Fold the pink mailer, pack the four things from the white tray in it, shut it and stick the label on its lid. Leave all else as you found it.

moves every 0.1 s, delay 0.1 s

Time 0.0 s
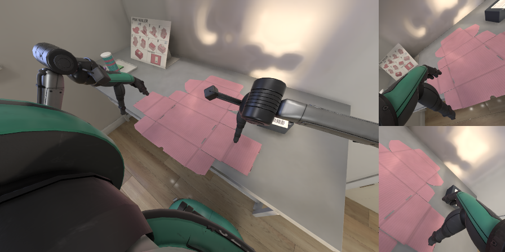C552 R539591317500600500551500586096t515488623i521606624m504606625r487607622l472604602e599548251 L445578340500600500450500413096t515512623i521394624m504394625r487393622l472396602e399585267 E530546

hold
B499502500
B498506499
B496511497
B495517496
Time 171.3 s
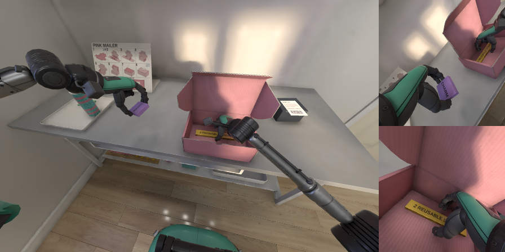C546 R531614346482597517520486597052t514509625i523576625m506576625r490541566l479539560e590591252 L456573338508599514440516422049t516487624i524422625m507423625r490457556l478458551e374536256 E510538

R506449487500499499500e510486509 L546507486501516504500
R512454479500497498500 L546507485501516504500
R523464469500496498500t500502500 L547507485500516504500
R532472462500494497500 L547506486500517504500
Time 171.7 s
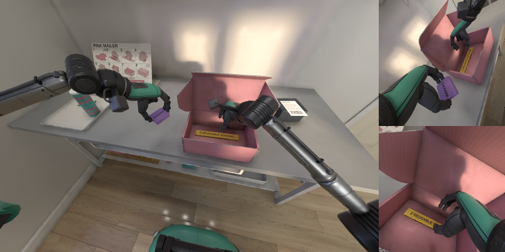C546 R533594341483597518518486597045t515516625i523576625m506576625r490541566l479539560e594585255 L474576332506599514422513438049t516487624i524422625m507423625r490457556l478458551e380543269 E510538

R538479455500493496500 L546507489501517504500
R542482454500493496500 L544508494501518504500e531512535
R545483458501490495500 L543510502501520504500
R547483466502487494500 L541513509501521505500
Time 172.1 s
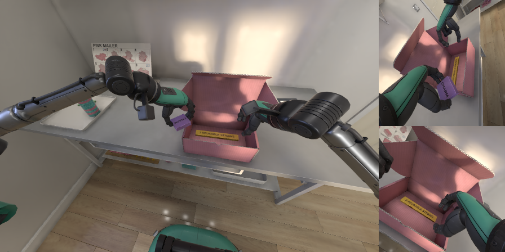C546 R548583324486597517509484598044t515517625i523576625m506576625r490541566l479539560e609579241 L493579328503599514409508459049t516487624i524422625m507423625r490457556l478458551e391550284 E510538

R545484478502485493500 L535516512501519504500
R540485488502485493500 L529518513501517504500
R534486494503486494500e509477465 L523525511501514503500
R527489497503488495500e498502479 L517535508501510502500
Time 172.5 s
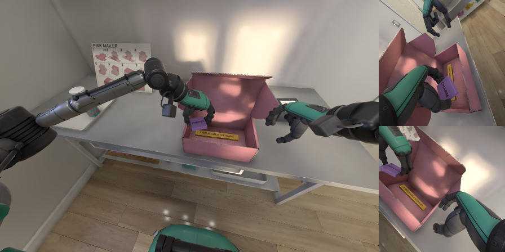C546 R566576314492598518487481597044t515517625i523576625m506576625r490541566l479539560e623560218 L508586332500599514401502486049t516487624i524422625m507423625r490457556l478458551e406554296 E510538

R519493499502492497500 L510545503501506501500
L504550499501503500500
L500550497
L499543497
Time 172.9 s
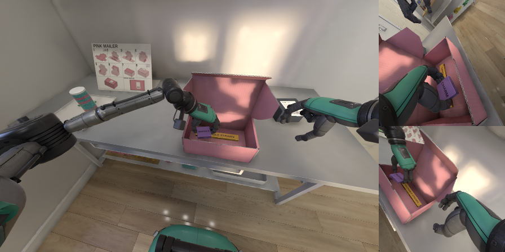C546 R574574313494598520474479594044t515517625i523576625m506576625r490541566l479539560e623562212 L513603334500599515400500497049t516487624i524422625m507423625r490457556l478458551e412561297 E510538

L499533498e500509496
L499525498
L499516499501500501500t500492500i500504500m500504500
Lt500501500i500501500m500501500
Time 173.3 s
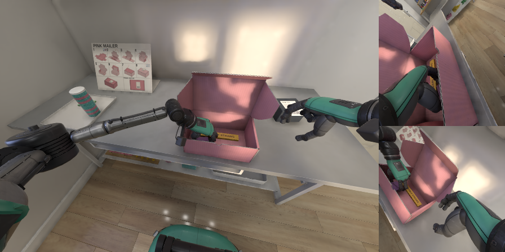C546 R574573313494598520475479594044t515517625i523576625m506576625r490541566l479539560e623561212 L513618333500599515400501497049t516487624i524422625m507423625r490457556l478458551e412566295 E510538

L500501500500500500500i500499500m500499500
Lt500501500i500498500m500498500
Lt500501500i500497500m500497500
Lt500502500i500496500m500497500
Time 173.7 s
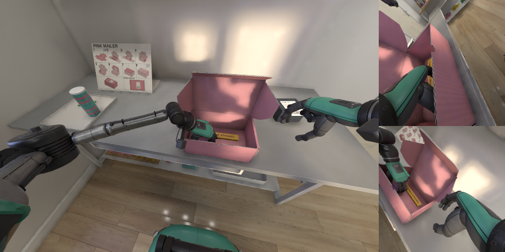C546 R574573313494598520475479594044t515517625i523576625m506576625r490541566l479539560e623561212 L513620333500599516400500497053t516490624i524422625m507421625r490457556l478458551e412567295 E510538

Lt500507500i500489500m500490500r500502504l500501501
Lt500510500i500482500m500487500r500501504l501502505
Lt499507500i499482499r500502507l500501504
Li499487499l500501503
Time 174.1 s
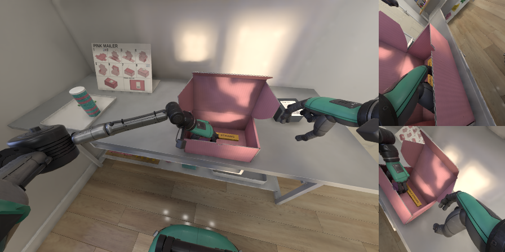C546 R574573313494598520475479594044t515517625i523576625m506576625r490541566l479539560e623561212 L513620333500599516400500497074t516498624i524408626m507410626r490458559l479460554e412567295 E510538

Li500496499r500500503l500500502
Li500504501r500500502
Li500507501r500500502l500500502
hold
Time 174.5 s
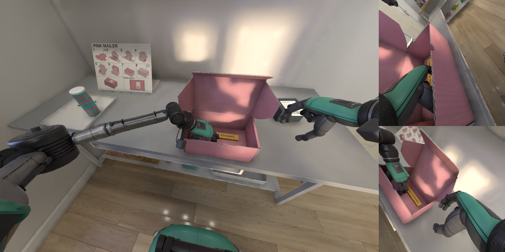C546 R574573313494598520475479594044t515517625i523576625m506576625r490541566l479539560e623561212 L513620333500599516400500497079t515499624i523403625m507407625r490459564l478460557e412567294 E510538

Lr500500502l500500502
Li501502500
Li501502500l501500501
hold
R496500500500499500500t500495500i500506500m500506500 L500491500
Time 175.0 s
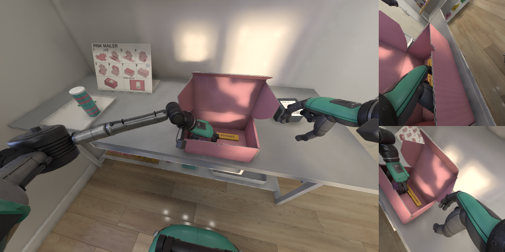C546 R574573313494598520475479594044t515517625i523576625m506576625r490541566l479539560e623561212 L513620333500599516400500497077t515499624i524407625m507407625r490459566l478460559e412567294 E510538

R487500500500498500500t500489500i500511500m500511500 L500475500l500501501
R480499500499497499500t500486500i500514500m500514500 L500459499
R478499499499496499500i500509500m500509500 L499451497i500499500
R478499499500496500500 L495449495500497499500
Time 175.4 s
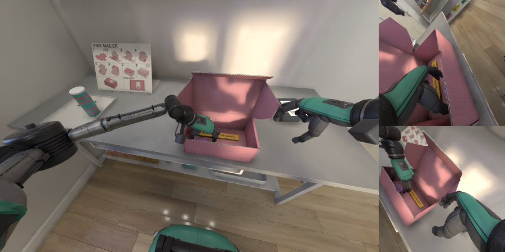C546 R569573313494598520472480594063t515508625i523586625m506586625r490541566l479539560e624558214 L513611333500599516400500497077t515499624i524408625m507407625r490459566l479461560e411564295 E510538

R477499499500496500500 L489449493499493498500
R477499500500497500500 L478452490499487497500
R477499500500497500500 L467458489499480495500e465479482
R477500499500496500500 L456467490498475494500
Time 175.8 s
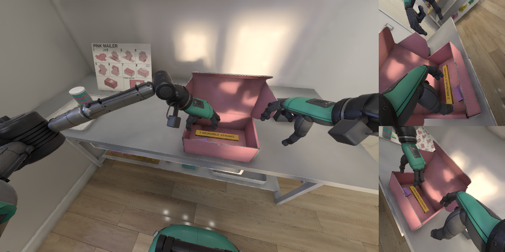C546 R560573313494598519467480592073t515503625i523590625m506590625r490541566l479539560e624559221 L508590330501599516401503487077t515499624i524407625m507407625r490459566l478461560e405557295 E510538

R477499499500496500500 L448473494498473493500
R478499499500496500500 L443480500499473492500
R478499500500497500500 L440484506499473492500
R478500500499497500500 L440486510499474492500
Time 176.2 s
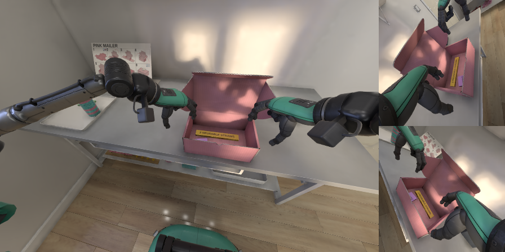C546 R551573313493598518463480591073t515502625i523590625m506590625r490541566l479539560e621565229 L488578328505599515413512452077t515499624i524407625m507407625r490459566l478461560e387548279 E510538

R478500500499496500500 L442484512500475492500
R479500499500496500500 L451479515503477492500t500498500i499501500m500501500
R479499499500497500500 L464471517506480492500t500493501i499503501m500503500r500500498l501499499
R478499499500497500500 L479462520509483493500t500498500i500501500m500501500r500501500l501500500
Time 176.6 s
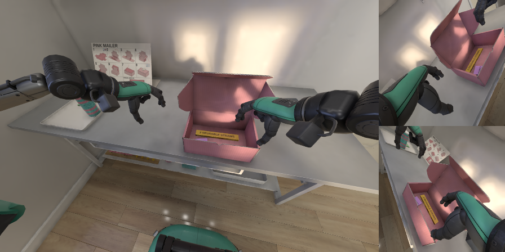C546 R542573313492598517458481589073t515502625i523590625m506590625r490541566l479539560e616570238 L465571333511598518438521425077t515499624i524407625m507407625r490459566l478461560e375537257 E510538

R478499500500496499500 L492453524513485493500t500493500i500503500m500504500r500500499l500500499
R478500500500496499500 L501448526515486493500t500501500i500498500m500501500r500500501l500500501
R479500500499497500500 L505446527516487494500t500502500i500500499
R479500500499497501500 L507445526516487494500m500499500
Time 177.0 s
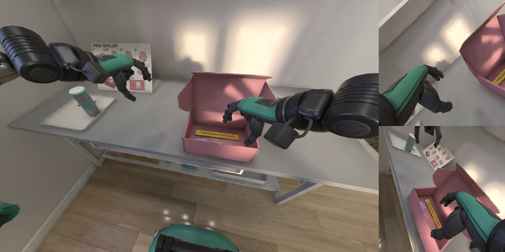C546 R533573313492598516454482587073t515502625i523590625m506590625r490541566l479539560e611573246 L460553343516592537459540418068t515493625i524410626m507410625r490460565l479461559e374535256 E510538

R479499500500496500500 L507445526517487494500i500501500e513509534
R479500499500496500500 L507449525516488494500l500500499e516504534
R482499499500497500500 L506455522514490495500e516505531
R486500500 L505466517510492496500e515504526
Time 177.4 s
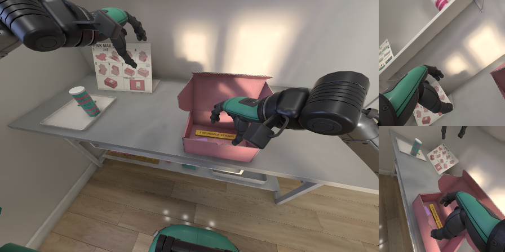C546 R524573312491598515449482584073t515502625i523590625m506590625r490541566l479539560e606574254 L463530355514579560478561424072t515497625i524409625m507410625r490459566l479461560e380538270 E510538

R491499500500499500500 L503478511507494497500
R495500499500499500500 L502488506504497499500
L501495502502499500500
L500498500
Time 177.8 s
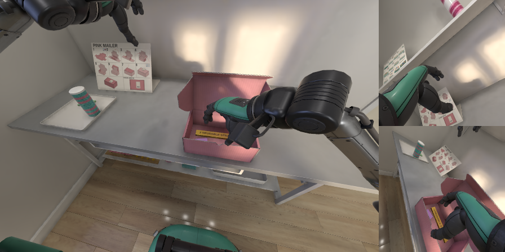C546 R520573312491599515448483583073t515502625i523590625m506590625r490541566l479539560e603575257 L464519361512571569488570430072t515497625i523409626m507410625r490459566l479461559e385539278 E510538

hold
hold
B501502501
B502509502
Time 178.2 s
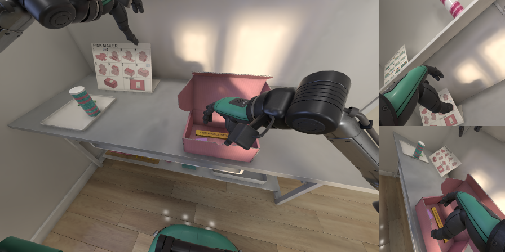C546 R519573312491598515448483583073t515502625i523590625m506590625r490541566l479539560e603575257 L464518361512571569488570430072t515497625i523409626m507410625r490459566l479461559e385539278 E510538

B505519505
B508530508
L494502502500500499500 B511539511
B512547513
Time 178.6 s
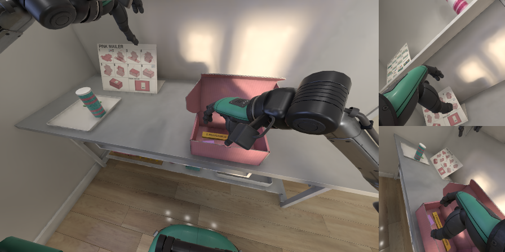C546 R519573312490598515448482583073t515502625i523590625m506590625r490541566l479539560e602575257 L464518361512571570488571430072t515497625i523409626m507410625r490459566l479461559e384539278 E510538

B514554515
B516560516
B517564517
B517567518
